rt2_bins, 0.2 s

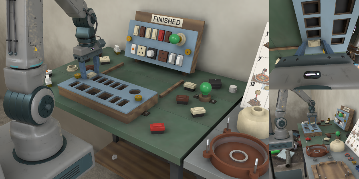R 408 126 58, 0 0 -100, -100 -1 0, 59. Camera -324 -735 565, 67 58 -47, 64 -77 -4

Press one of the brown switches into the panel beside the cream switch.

0 129 129 139 128 128 128 119
